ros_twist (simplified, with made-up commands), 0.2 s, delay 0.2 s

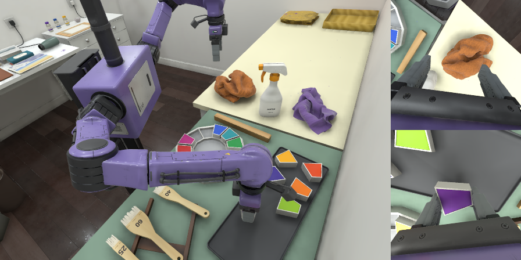R 556 -389 935, 0 0 -100, -8 -100 0, 58. L 413 218 1124, 0 0 -100, 0 100 0, 94. Base. Camera 525 -686 1534, -21 70 -69, 98 17 -12

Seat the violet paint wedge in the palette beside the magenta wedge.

right_twist: {linear: {x: -0.150, y: 0.222, z: 0.014}, angular: {x: 0.00, y: -0.01, z: 0.55}}
right_gripper: {position: 0.052}
left_twist: {linear: {x: 0.000, y: 0.000, z: 0.000}, angular: {x: 0.00, y: 0.00, z: 0.00}}
left_gripper: {position: 0.094}
cmd_vel: {linear: {x: 0.000, y: 0.000}, angular: {z: 0.00}}
